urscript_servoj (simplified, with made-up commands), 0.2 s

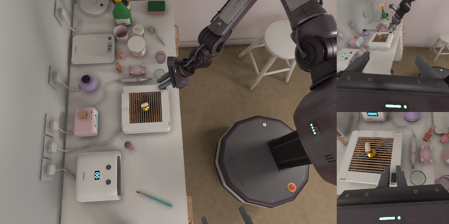R joints 15 98 -52 120 -10 -27 -78, 478 -410 105, 70 -6 -71, -9 -100 0, 14. L joints 98 75 -109 115 -23 44 -130, 444 108 281, 1 -93 -37, -97 8 -21, 110. Torso joints 616. Camera 569 -12 1060, -8 -27 -96, -95 30 0
right: servoj([0.2591, 1.7041, -0.9009, 2.1007, -0.1669, -0.4720, -1.3599])
right: rq_move(223)
left: servoj([1.7176, 1.3023, -1.9048, 2.0104, -0.3983, 0.7623, -2.2675])
left: rq_move(0)
set_torso([0.616])

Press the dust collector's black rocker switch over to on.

right: servoj([0.2412, 1.6786, -0.9161, 2.0815, -0.1262, -0.4781, -1.3952])
right: rq_move(255)
left: servoj([1.7176, 1.3028, -1.9047, 2.0113, -0.3985, 0.7618, -2.2679])
